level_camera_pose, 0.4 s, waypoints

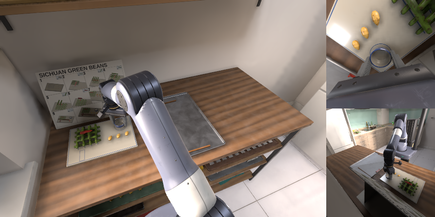R -231 635 547, 1 100 0, -98 1 18, 56. Base. Camera 674, 0 70 72, 100 0 0
R442659387501600500402501518056 B500500500

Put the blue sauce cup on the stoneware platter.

R442659387501600500402501518071
